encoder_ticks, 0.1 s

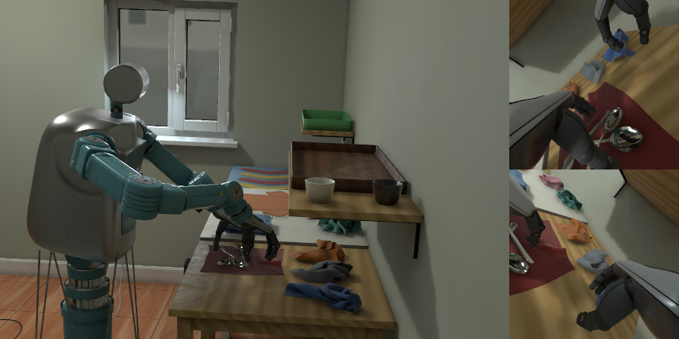R joints 87 54 -86 106 58 -52 36, 569 -209 92, 0 0 -100, 91 41 0, 47, tips 15 16 125, 21 78 126, 4 78 125. L joints 60 6 -71 103 13 -101 73, 482 -34 54, -1 -1 -100, -100 -1 1, 89, tips 15 5 124, 21 -99 125, 4 -99 125. Torso joints 224. Base. Camera 613 -1930 710, -4 98 -21, 100 4 4
3033,2659,1065,3250,2706,1452,2462,47,15,16,125,21,78,126,4,78,125,2725,2116,1244,3224,2194,897,2882,89,15,5,124,21,-99,125,4,-99,125,224,0,0,2048

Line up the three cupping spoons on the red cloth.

3033,2660,1065,3250,2707,1453,2462,47,15,16,125,21,77,126,4,78,126,2730,2091,1240,3206,2191,894,2881,89,15,5,124,21,-98,125,4,-99,125,224,0,0,2048
